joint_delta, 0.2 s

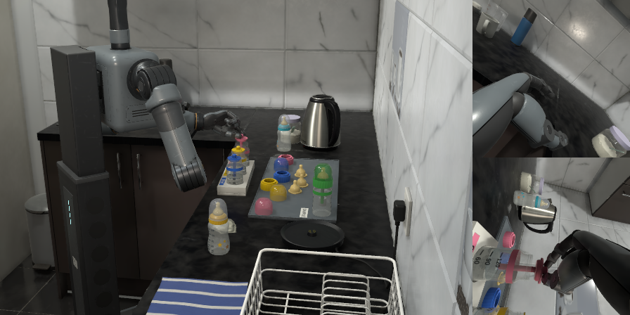R joints 4 31 -64 125 -69 -94 21, 415 -143 148, 50 -79 -36, 86 40 32, 1, tips 18 34 123, 25 59 125, 6 44 67, -13 42 60. L joints -15 30 -34 137 125 73 -31, 476 168 108, 95 -20 -26, -21 -98 0, 68, tips 16 -4 124, 27 -88 125, 6 -89 125, -13 -40 67. Torso joints 717. Base. Camera -650 -1836 727, 50 81 -32, 85 -53 -1

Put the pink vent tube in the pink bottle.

R502501500489496504511499t501504499i500495499m500500500r500500500 L500500500500500500500501t500500500i500500500m500500500r500500499 B500500500
